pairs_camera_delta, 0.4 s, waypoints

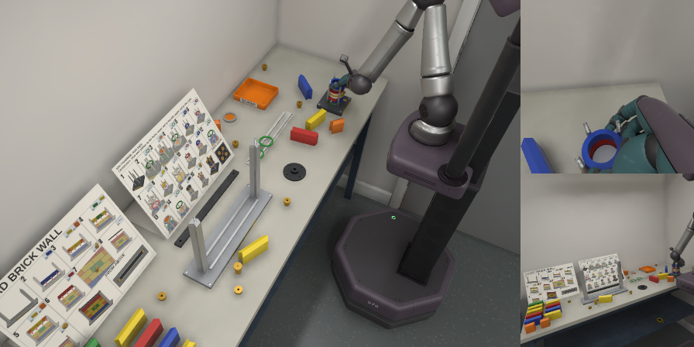R 310 -360 1816, -52 12 85, 68 -54 50, 32, tips 15 15 124, 15 77 126, 7 45 63, -11 43 56, -22 41 51. Base. Camera 1258, 0 -65 -76

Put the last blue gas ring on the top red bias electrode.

position x=+0 y=+9 z=+9 rotation rx=+0.5 ry=+0.4 rz=-0.3 grip=-15 thumb thumb_x=+1 thumb_y=+30 thumb_z=-6 index index_x=+3 index_y=-30 index_z=-8 middle middle_x=+0 middle_y=-1 middle_z=+0 ring ring_x=+0 ring_y=+0 ring_z=+0 little little_x=+0 little_y=+0 little_z=+0
